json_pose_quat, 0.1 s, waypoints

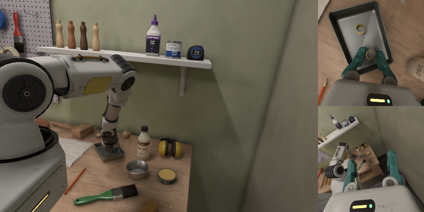R 361 -56 648, 29 89 -34, 93 -34 -12, 72. L 57 695 40, -9 51 -86, 98 17 -1, 21. Camera 338 -107 552, -8 95 -31, 99 11 8
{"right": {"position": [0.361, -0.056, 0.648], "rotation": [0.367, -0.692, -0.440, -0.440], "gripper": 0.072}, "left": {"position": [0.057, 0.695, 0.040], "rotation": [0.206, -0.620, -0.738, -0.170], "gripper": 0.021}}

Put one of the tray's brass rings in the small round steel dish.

{"right": {"position": [0.361, -0.057, 0.648], "rotation": [0.367, -0.691, -0.440, -0.441]}, "left": {"position": [0.083, 0.677, 0.088], "rotation": [0.187, -0.678, -0.687, -0.183], "gripper": 0.011}}
